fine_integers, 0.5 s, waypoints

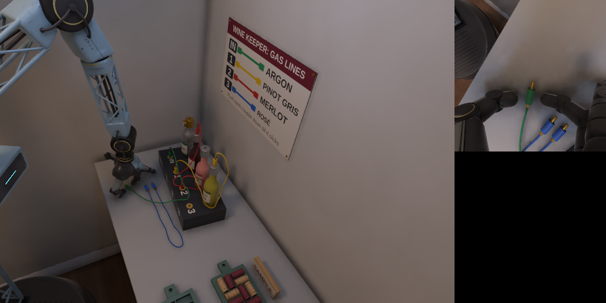R 400 413 6, -5 7 -100, 50 87 4, 36, tips 0 -32 158, 30 121 161, 0 27 160, -30 124 157. Base. Camera 677 -432 942, 10 76 -64, 99 -3 12
40012,41284,558,-7875,-29716,-831,3630,0,-3249,15795,3034,12056,16066,0,2711,16009,-3034,12442,15663,0,0,0

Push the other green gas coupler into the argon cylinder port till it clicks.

39952,41439,37,-8000,-29684,-965,2312,0,-2641,15811,3034,12403,15706,0,1881,16002,-3034,12425,15737,21,3,2
